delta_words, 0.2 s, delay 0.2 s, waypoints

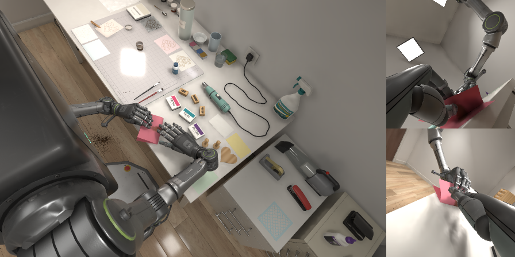R 25 1010 374, -27 93 25, -69 -37 62, 36, tips 67 123 89, 32 171 116, 5 182 121, -21 172 116, -48 146 102. L -112 953 458, 86 40 -32, -35 91 21, 0, tips 18 -49 146, 25 -65 148, 5 -64 148, -15 -61 145, -33 -64 130. Camera 1752, 11 90 43, 99 -12 0

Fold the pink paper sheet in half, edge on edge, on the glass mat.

R right 2 down 1 tipaway 0 close 1t501500500i500500500m500500500r500500501l500500499 L right 2 near 2 tipaway 0t501497499i500502500m499499500r500499500l500500500
